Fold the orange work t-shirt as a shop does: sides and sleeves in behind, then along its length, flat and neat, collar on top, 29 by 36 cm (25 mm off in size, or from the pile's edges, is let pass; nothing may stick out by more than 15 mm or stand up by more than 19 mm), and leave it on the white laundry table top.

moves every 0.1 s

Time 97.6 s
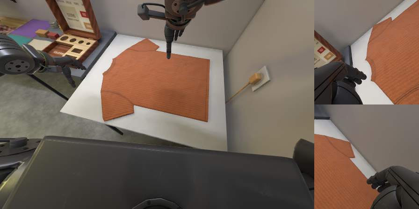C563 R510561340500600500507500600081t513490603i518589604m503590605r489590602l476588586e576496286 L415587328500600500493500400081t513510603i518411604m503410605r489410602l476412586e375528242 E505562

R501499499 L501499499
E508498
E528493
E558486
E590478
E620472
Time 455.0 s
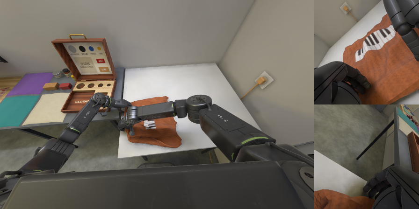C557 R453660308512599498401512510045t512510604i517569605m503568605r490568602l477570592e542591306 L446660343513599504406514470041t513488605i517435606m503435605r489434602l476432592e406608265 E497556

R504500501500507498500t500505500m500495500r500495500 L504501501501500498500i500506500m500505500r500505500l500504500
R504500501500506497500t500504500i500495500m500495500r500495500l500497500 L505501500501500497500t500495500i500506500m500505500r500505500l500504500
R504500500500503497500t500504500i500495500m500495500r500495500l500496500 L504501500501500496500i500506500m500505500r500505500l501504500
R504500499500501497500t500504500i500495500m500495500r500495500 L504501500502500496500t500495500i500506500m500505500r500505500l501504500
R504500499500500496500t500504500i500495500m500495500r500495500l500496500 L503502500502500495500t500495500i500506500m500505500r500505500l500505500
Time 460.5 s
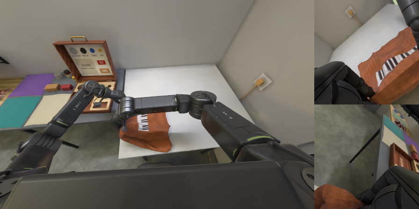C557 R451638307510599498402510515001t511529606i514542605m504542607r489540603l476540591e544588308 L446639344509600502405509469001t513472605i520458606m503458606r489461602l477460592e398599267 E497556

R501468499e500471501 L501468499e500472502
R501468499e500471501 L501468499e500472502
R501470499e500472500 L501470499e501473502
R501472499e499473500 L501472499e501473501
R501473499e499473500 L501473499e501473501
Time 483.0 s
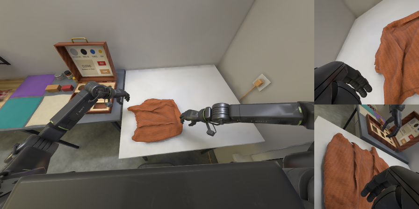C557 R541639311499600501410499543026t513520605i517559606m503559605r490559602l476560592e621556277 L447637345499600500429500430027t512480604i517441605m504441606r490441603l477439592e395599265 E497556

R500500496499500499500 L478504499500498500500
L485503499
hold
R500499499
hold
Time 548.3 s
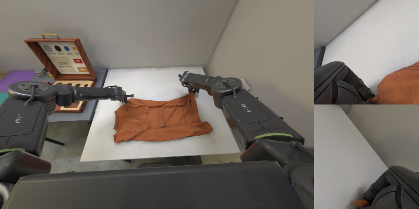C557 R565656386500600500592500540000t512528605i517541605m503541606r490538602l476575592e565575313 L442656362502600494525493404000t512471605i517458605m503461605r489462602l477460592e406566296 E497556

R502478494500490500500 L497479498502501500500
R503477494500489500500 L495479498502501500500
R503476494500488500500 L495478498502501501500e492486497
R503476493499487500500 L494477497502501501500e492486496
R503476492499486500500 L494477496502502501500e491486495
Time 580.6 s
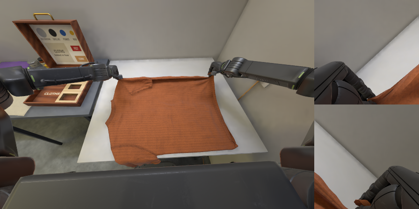C557 R582612385498597525494475597000t514528605i517541605m503540606r490538602l476575592e614548288 L438612375498597525506525403000t512470605i517458605m503464604r489462602l477460592e393548288 E497556

R499502502500502500500 L500502501
R499504505499504500500 L500504504499500500500
R499506509499507500500 L501507506
R499508510499508500500 L501509507498500500500
R499510512498510500500 L501511508498500500500
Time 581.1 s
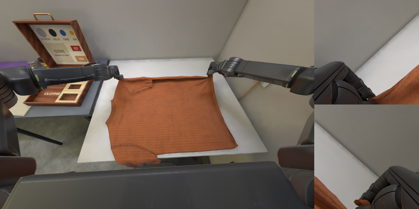C557 R581614387500597523500477597000t514528605i517541605m503540606r490538602l476575592e611549291 L439615377499597524506524403000t512470605i517458605m503464604r489462602l477460592e395549290 E497556

R500511512498511500500 L500512508498500500500
R499512513498512500500 L501513508498500500500
R499513512498512500500 L501513508498501500500
R499515512497512500500 L501514508497500500500
R500515511496513501500 L501514508496500500500
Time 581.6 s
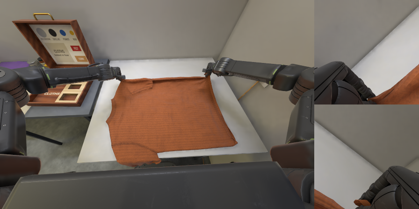C557 R581620393503598519517480597000t514528605i517541605m503540606r490538602l476575592e604552298 L439621381499598520506520402000t512470605i517458605m503464604r489462602l477460592e399551293 E497556

R499515510496513501500 L501514507495500500500
R499514510496513501500 L502514506495500500500
R499514508496512501500 L502513505496500500500e515504511
R500513507496511501500 L502512505496500500500e514504509
R500512505497510501500 L501510504497500499500e512503508
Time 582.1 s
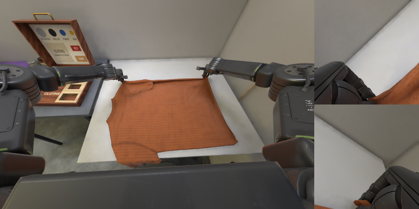C557 R581627397504599512535487593000t513528605i517541605m503540606r490538602l476575592e596556304 L440627384499599513506513401000t512470605i517458605m503464604r489462602l477460592e404553297 E497556

R500510504497508500500 L501509502497500499500
R499507502498505500500
L500502500
hold
hold
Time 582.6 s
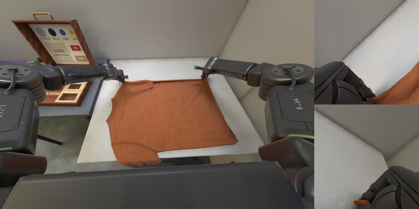C557 R581630398504600509542490590000t513528605i517541605m503540606r490538602l476575592e592557307 L440629384500599510506510401000t512470605i517458605m503464604r489462602l477460592e406553299 E497556

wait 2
Rt501518494i500492497m500497498r500503501 Lt502483494i500509497m500499500r500497501l499498501
Rt500504498i501508502m500510500r498512502 Lt501497498i501493501m499487502r499489502l497489502
Rt499488499i501519502m500521500r498525501l500497500 Lt500514500i501482502m500473503r499474502l499476501
Rt499481499i500526500m500527499r500524500l501496500 Lt500521500i499476499m500471501r500473500l501475499
Rt499480500i500522499l502494500 Lt500521501
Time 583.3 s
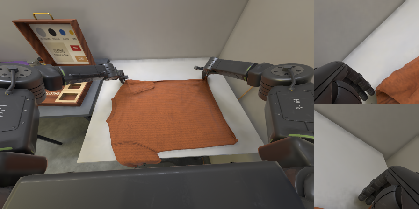C557 R581630398504600509542490590024t513521605i518556607m503558606r488559603l477571593e592557307 L440629385500599510506510401025t513479605i518443607m503441607r488440604l475440594e406553299 E497556

Rt500489500i500513498r500509499l500500499 Lt500511500i499488498m500490499r502492498l501491499
Rm500503500r501505499l499502498 Lr501497499l501495499
Rl499504498 Li500499500
Rr501502500
hold
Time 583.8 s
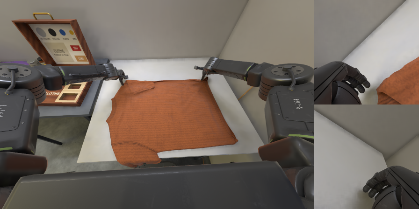C557 R581630398504600509542490590047t513510605i518569605m503569605r490569602l477570592e592557307 L440629385500599510506510401046t513490605i517432605m503431606r490431602l477429592e406553299 E497556

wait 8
R500498499 L500497499
R500496499500501500500 L500494499499501500500
R501493499 L500490498499502500500
R501492498499501501500 L500487498499503500500
R501491498499501501500 L500485497498504500500
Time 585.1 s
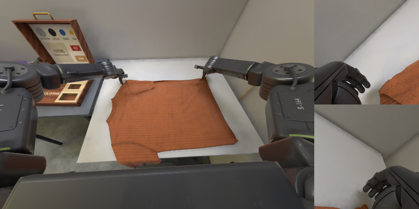C557 R581628398504600509543490590047t513510605i518569605m503569605r490569602l477571592e592557307 L440627384500600509505509401046t513490605i517432605m503431606r490431602l477429592e406552298 E497556

R501491498499502501500 L501484498498504500500
R502490499499502501500 L501484497498505501500
R502489498499502501500 L502485497498505501500
R502489498498502501500 L503485495498507500500
R502489497 L507486492497509500500
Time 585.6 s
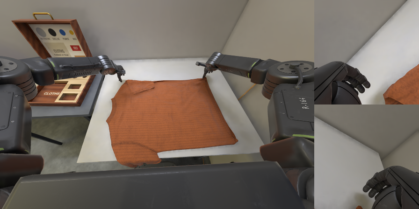C557 R582624398503600507545493589047t513510605i518569605m503569605r490569602l477571592e593555306 L441620384499600506497506400046t513490605i517432605m503431606r490431602l477429592e405548297 E497556

R502490497498502500500 L512486488497513500500
R502490497499503501500 L518486483497515501500e498489498
R503491496498504501500 L523488479497516501500e499487498
R503491494498505501500 L526490476497516500500
R503492491498505501500 L525494476497515500500
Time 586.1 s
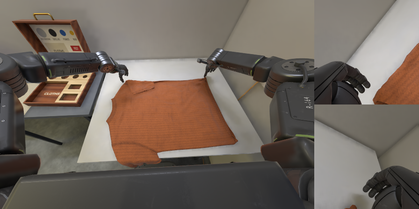C557 R583621397502600504549496587047t513510605i518569605m503569605r490569602l477571592e593553306 L449616377499600502476502403046t513490605i517432605m503431606r490431602l477429592e403543296 E497556

R503492489499505501500 L521497477498514500500
R503493488499505501500 L517501480499513500500
R504493487499505500500 L515504482500512500500
R504494487499505501500 L513506483500511500500
R503495487499504501500 L511508485499510500500
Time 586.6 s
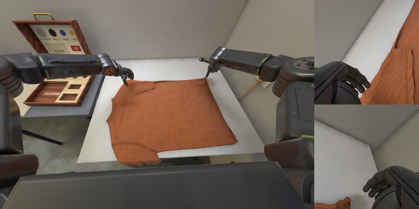C557 R585618392501600502556498583047t513510605i518569605m503569605r490569602l477571592e597550304 L456616369499600501458500409046t513490605i517432605m503431606r490431602l477429592e402543295 E497556

R502496488499504501500 L509509486499508499500
R502496489499503500500 L507509488500507499500
R501496492499502500500 L505507491500505500500
R501497495
L501501497500501500500
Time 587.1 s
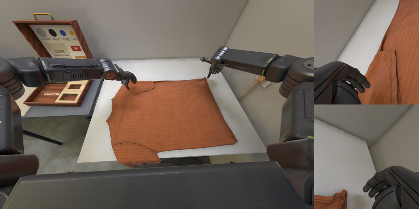C557 R586617389500600501559499580047t513510605i518569605m503569605r490569602l477571592e599549302 L460620365499600500449500414046t513490605i517432605m503431606r490431602l477429592e401544295 E497556

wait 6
R499499498
hold
hold
hold
R498500501501504499500t500498500i500503500m500503500r500503500l500503500 L501502499500504500500t500497500i500503500m500503500r500503500l500503500
R495502502502507498500t500496500i500504500m500505500r500504500 L503503500500507500500i500501500m500501500r500505500l500505500
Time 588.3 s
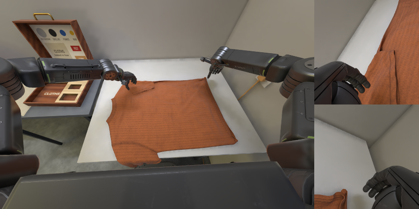C557 R586617389500600501560499580047t513509605i518569605m503569605r490570602l477571592e599549302 L460620365500600500448500414045t513490605i517432605m503432606r490432602l477430592e401545295 E497556

R493504504503511496500r500504500 L504505501500511500500t500492499i500504500m500502499r500504500
R491505505504513496500 L505506501500513500500t500497500m500503500
R491505505504515495500 L506507501500516499500t500495500i500503500m500503500
R491506504505516494500 L506508500500517499500t500501500m500502500
R492508503505518494500 L506509500500518499500m500501500
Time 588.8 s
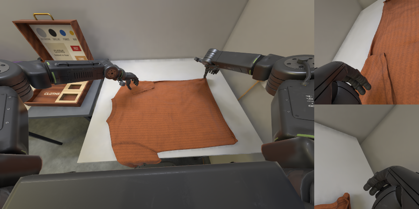C557 R583620391507600505574491566055t513506605i518573605m503573605r490573602l477574592e592551307 L462623365500600500432500426035t513484605i517436605m503436605r490436602l477434592e402549296 E497556

R493509503505518494500 L505510500500519500500
R496510502504516494500 L504510500500520500500
R498510500504513495500 L503511500501520500500
R499510499503510496500 L502511499501516500500
R500511498502508496500 L501511499501511500500e508513504
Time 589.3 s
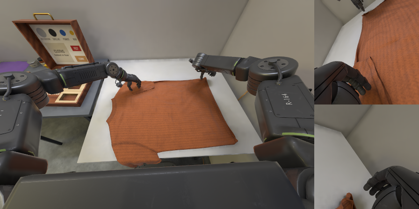C557 R581624392516598509586481548055t513506605i518573605m503573605r490573602l477574592e582556311 L464628366500600500415500448037t513485604i517436605m503436605r490436602l477434592e404559297 E497556

R501511498501507497500 L501510498500507500500
R501511498501506497500 L500510499500504500500
R502510498501505498500 L500510499500504500500
R502510498501505498500 L500509499500503500500
R503509498501504498500 L501508499500503500500
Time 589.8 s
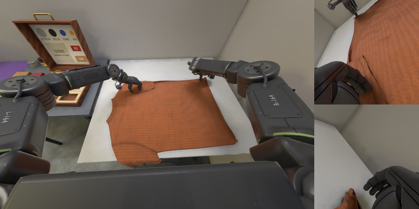C557 R582629392521597509589477539055t513506605i518573605m503573605r490573602l477574592e577560313 L464632366500600500411500455037t513485604i517436605m503436605r490436602l477434592e406563298 E497556

R503507498501504498500 L501506499500503500500
R505505498
R507502498
R508500499
R510499499
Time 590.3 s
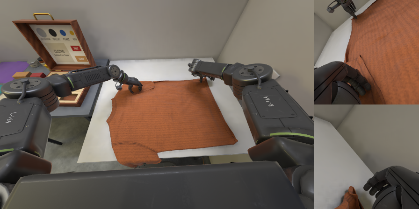C557 R584631392523597509590476536055t513506605i518573605m503573605r490573602l477574592e576563313 L464634366500600500409500458037t513485604i517437605m503436605r490436602l477434592e407564298 E497556

R511499499
R513500499 Lm501500500
R514500499 Li501499500
R514500500
R514499500
